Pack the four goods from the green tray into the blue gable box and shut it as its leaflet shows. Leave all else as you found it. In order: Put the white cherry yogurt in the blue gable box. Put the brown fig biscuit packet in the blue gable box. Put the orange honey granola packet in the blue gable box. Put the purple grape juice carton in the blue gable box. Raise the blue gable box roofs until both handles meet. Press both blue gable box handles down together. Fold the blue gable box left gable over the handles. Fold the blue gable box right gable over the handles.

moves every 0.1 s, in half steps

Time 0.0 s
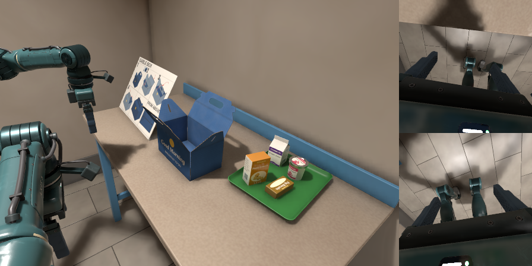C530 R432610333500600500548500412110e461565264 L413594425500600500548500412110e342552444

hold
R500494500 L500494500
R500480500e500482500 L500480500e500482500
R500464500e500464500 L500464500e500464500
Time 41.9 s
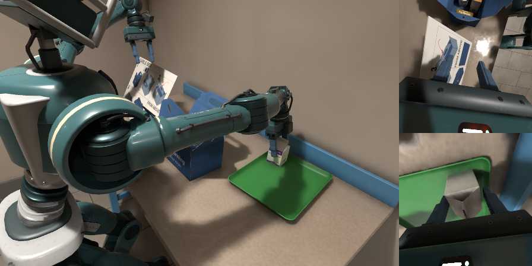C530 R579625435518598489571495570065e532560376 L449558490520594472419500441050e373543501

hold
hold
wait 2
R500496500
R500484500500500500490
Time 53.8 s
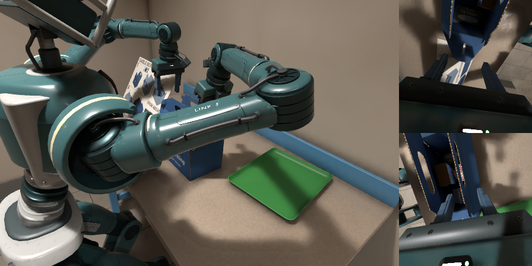C530 R508584430480594527581500558052e538537342 L473581466491599512419499441070e411529495

R494420505501500498540e488466506 L492512529516500512500
R478432504500500500540e487468508 L497504510
R454456502500500500538e489474512
R441482500e491480513
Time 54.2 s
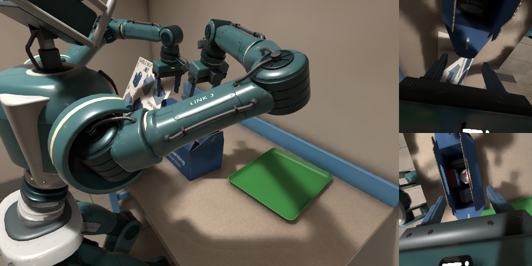C530 R503572431480594528581500558084e535531344 L472582469487598516419499441070e413529494

R457496499e494488508
Re498496503
hold
hold
hold
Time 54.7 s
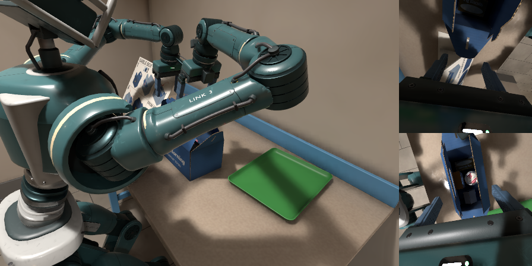C530 R498572431481594528581500558104e534529345 L472582469487598516419500441070e413529494

hold
hold
R502502501 L498502499
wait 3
R501532498 L500514500
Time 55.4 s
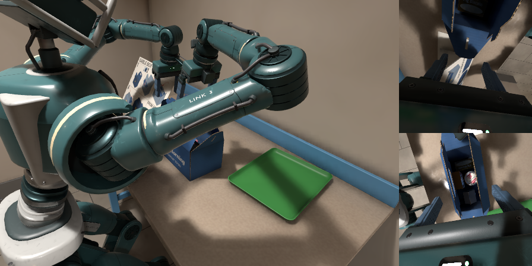C530 R498572431481594528581500558104e534529345 L472582468487598516419500441070e413529494

R501564498500498500460 L499526502
R501576498499498502460 L497536505
R500566500500500500460e508522499 L495536507
R500548500500502500460e506514499 L495536507
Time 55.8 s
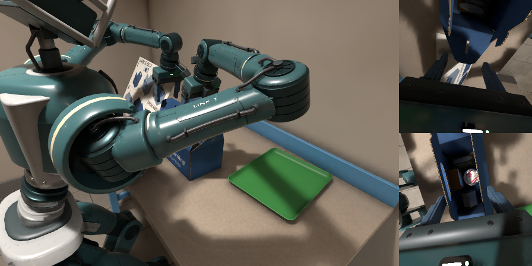C530 R498586431480594527581500559081e537535345 L471589469487598516419499441070e412532496

R500532500500500500460e504508498 L497534505
R501524498500500500460 L497532505
R501522498500500500460 L495530504
R500520500500500500460 L497522505
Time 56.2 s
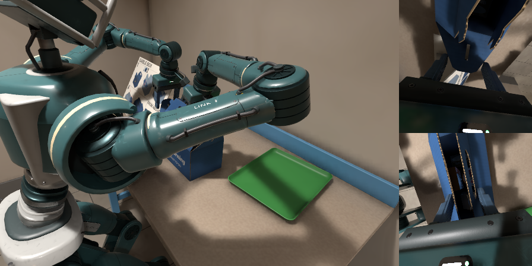C530 R499592431480594528581500558046e537537345 L471596470487598516419500441070e412535497

R500518500500500500490 L498516503
R500518500500500500490 L499510502
R500520500500500500490 L501506498
R500522500500500500490 L503500495
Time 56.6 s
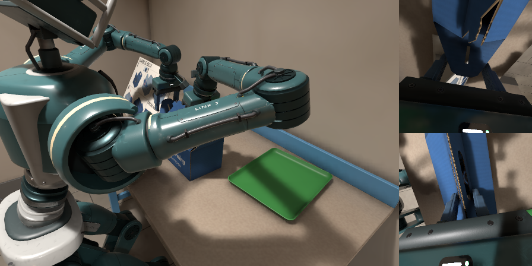C530 R498595431480594528581500558027e538539345 L470598471487598516419499441070e412537497

R500522500500500500490 L506494492
R500528500500500500490 L507492490498502496500
R500530500500500500491 L510492490493502495500
R500534500 L508492489492500494500
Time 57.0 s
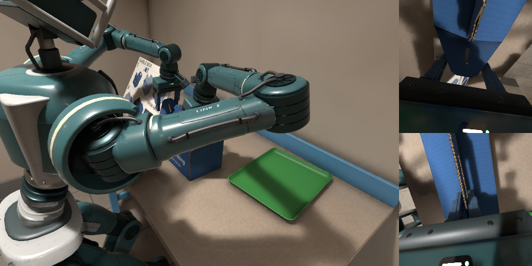C530 R498600431480594528581500558009e538541346 L472597469489598515419500442070e413536497

R500532500 L509492487490500493474
R500526500 L510486485489500492500
R500520500498500499493 L510478485487500491500e490494500
R500514500 L510472485487500491500
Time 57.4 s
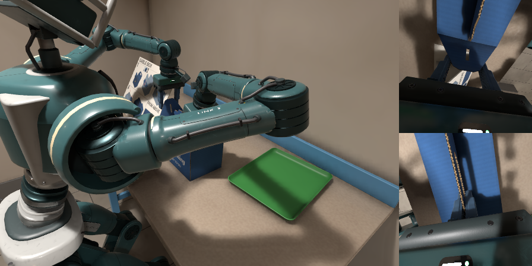C530 R498605431480594528581500559003e539543346 L474594466495600507419500442052e411536498

L512472484489500492466
L517482476485500490500
L524494470480500486500
L522506469479500485500
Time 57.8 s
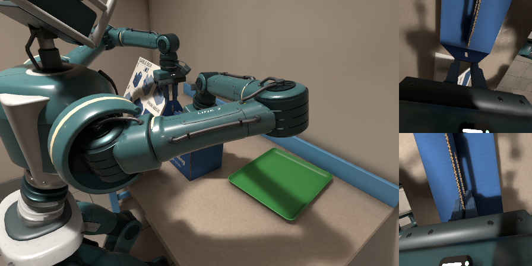C530 R498606431480594528581500559003e539543346 L477590461503600496419500442018e410537498

L521514471479500485500
L519518474479500485500
L515518479480500486500
L512516484487500491500
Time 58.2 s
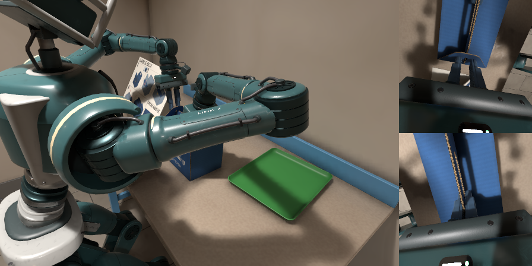C530 R498606431480594528581500559003e539543346 L481593455514597481419500442018e408542500

L508514489
hold
L502504497
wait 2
R500500500500500500500
hold
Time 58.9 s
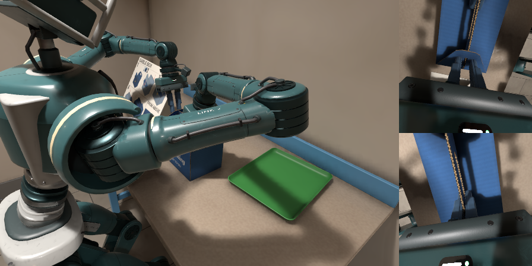C530 R498606431480594528581500559003e539543346 L482594454515597479419500442018e408544501

hold
hold
R500500500500500500515 L500500500
R501494498 L499498502
R505458493502502501500
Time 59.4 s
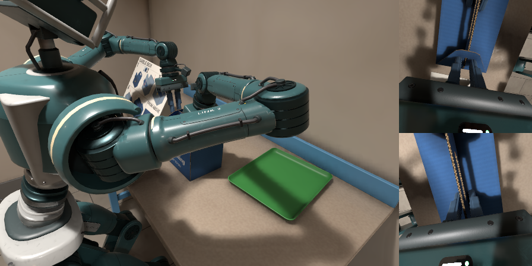C530 R498605430480594528581500559018e539543346 L482594454515597479419500442018e408544501

R509416487503502502500
R517400476507500505500
R526408464510500507500e494484432
R539438445515500510500e495508403
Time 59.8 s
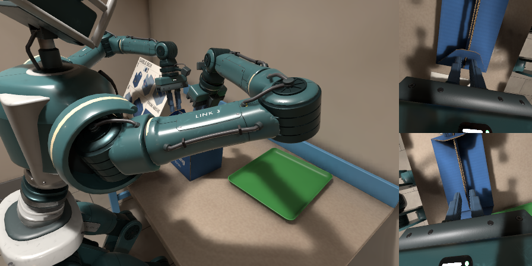C530 R503585424477591534581499558018e538539336 L482594454515597479419500442018e408544501

R552470427517500514500e493536379
R559490417520500517500e483552372
R560494415521500515500
R557496416521500515500
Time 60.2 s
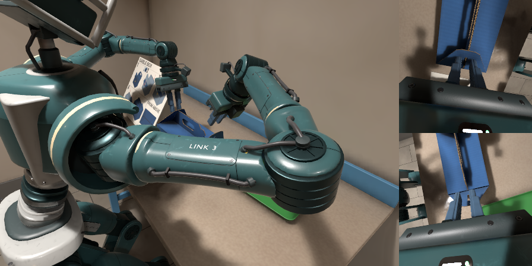C530 R515582407467582547581500558018e535548310 L482594454515597479419500442018e408544501

R554504421521500515500
R537538448515500510500
R512568484508500506500
R483562527
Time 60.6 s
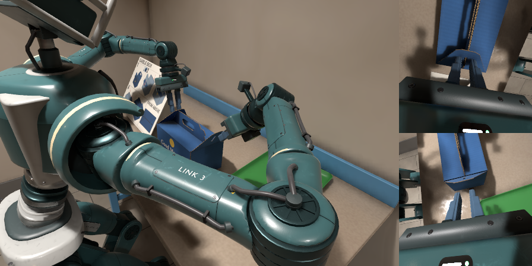C530 R521591399461574554581500558018e528557295 L482594454515597479419500442018e408544501

R463534555
R458506559e528484550
R464494551500500500500
R470492542
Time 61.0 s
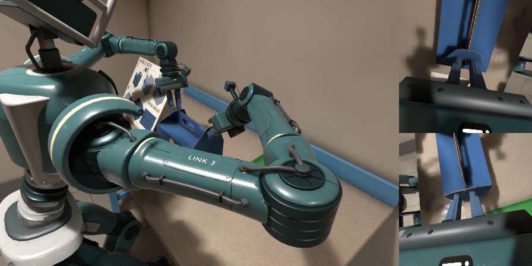C530 R513592410461575554581500558018e533555304 L482594454515597479419500442018e408544501

R472500539
R474506536
R478510531
R483514524
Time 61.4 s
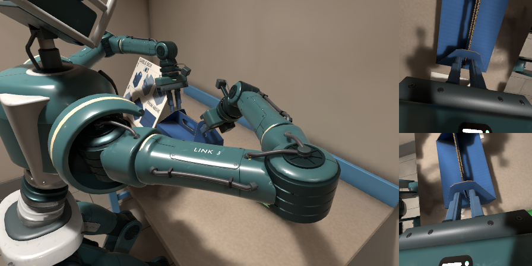C530 R508594418461574554581500558018e536554311 L482594454515597479419500442018e408544501

R485514521
R488514516
R492512511
hold
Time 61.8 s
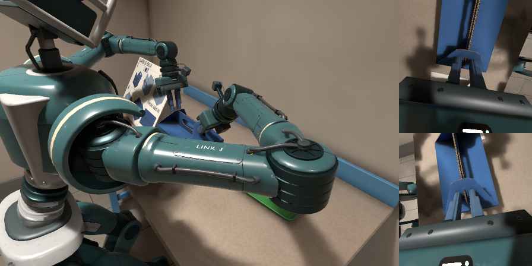C530 R506596421461574554581500558018e537555315 L482594454515597479419500442018e408544501

R499502502
R499502502
hold
hold
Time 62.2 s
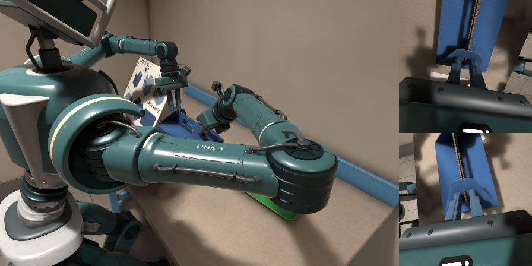C530 R506596421461574554581500558018e537555316 L482594454515597479419500442018e408544501

hold
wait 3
R513476482 L497470508
R527450463498500499540e485486460 L492436514500500500540
R537430448493500495540e481478457 L490408517500498500540
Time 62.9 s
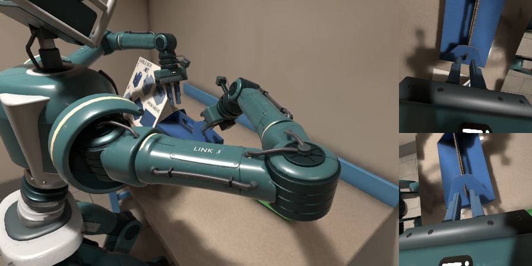C530 R509590416462575554581500558024e536553312 L481586456515597479419500442023e406542501

R541424443490498493540e481474464 L487400518500500500540
R543418440487498491500e484478471 L488392521500500500532
R545416436484500488500e487478481 L488396516
R546414435484500488500e488474486 L493432510
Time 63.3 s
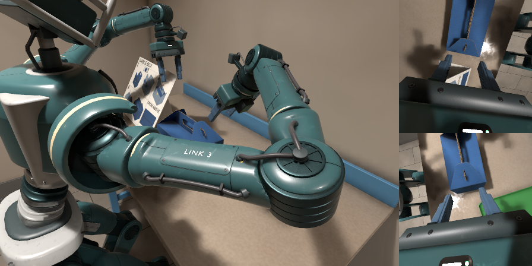C530 R518573403467583546581500558059e532549305 L478564460516597479419500441059e403534498

R543420440484500488500 L498476503
R527448463
hold
hold
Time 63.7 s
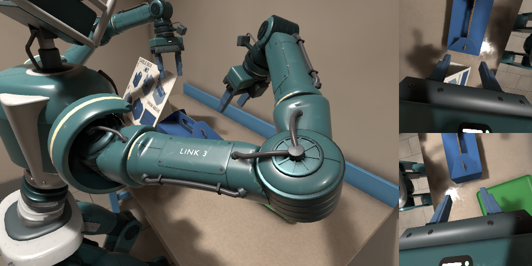C530 R523564396471586541581499558059e531545304 L478563460515597479419500442060e404532498

hold
R500500500
hold
hold
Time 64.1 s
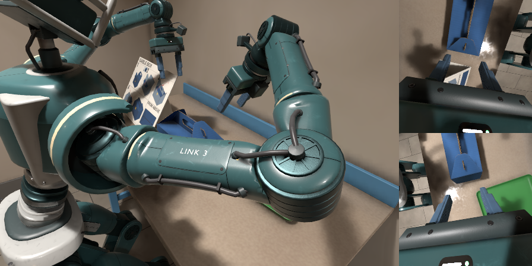C530 R523564396471586541581500558059e531545304 L478563460515597479419500442060e404532498

hold
hold
hold
hold
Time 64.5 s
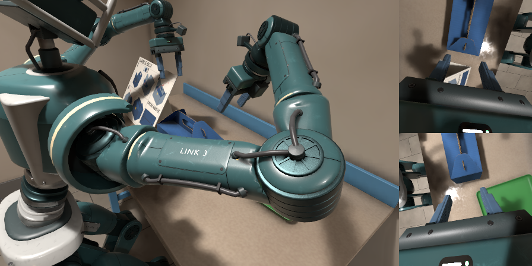C530 R523564396471586541581500558059e531545304 L478563460515597479419500442060e404532498

done
